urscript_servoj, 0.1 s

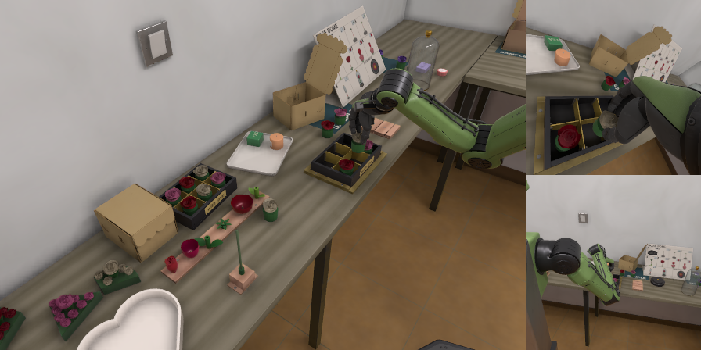R joints 13 32 119 -112 56, 467 -377 119, 1 -3 -100, 53 -85 3, 32, tips 15 24 125, 23 70 125, 6 71 125, -10 40 65. Torso joints 687. Base. Camera 384 555 723, 29 -72 -63, -94 -35 -4
servoj([0.2344, 0.5661, 2.0833, -1.9487, 0.9767])
rq_move(169)
set_thumb([0.015, 0.024, 0.125])
set_index([0.023, 0.070, 0.125])
set_middle([0.006, 0.071, 0.125])
set_ring([-0.010, 0.040, 0.065])
set_torso([0.687])
set_base([0.000, 0.000, 0.0000])

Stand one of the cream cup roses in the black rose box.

servoj([0.2290, 0.5606, 2.0732, -1.9371, 0.9760])
rq_move(177)
set_thumb([0.015, 0.025, 0.124])
set_middle([0.006, 0.070, 0.125])
